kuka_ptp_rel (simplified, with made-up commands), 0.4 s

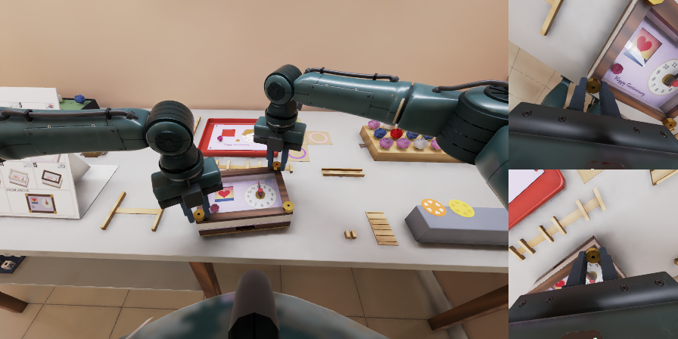R joints 91 17 -95 75 91 -86 -103, 528 -58 77, 0 -1 -100, -32 -95 0, 22. L joints 92 39 -95 119 89 -85 104, 375 116 79, 0 -1 -100, 40 -92 1, 22. Torso joints 328. Base. Head 0 44. Camera 111 0 460, 72 0 -69, 0 -100 0

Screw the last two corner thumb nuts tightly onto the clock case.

R: PTP_REL {A1 -0.91, A2 0.09, A3 1.62, A4 0.36, A5 -1.62, A6 -0.96, A7 47.52}
R: GRIP(0.2)
L: PTP_REL {A1 -0.74, A2 -0.01, A3 1.01, A4 -0.08, A5 -0.19, A6 -0.83, A7 -47.43}
L: GRIP(0.2)
SET_torso({t1 -1.0})
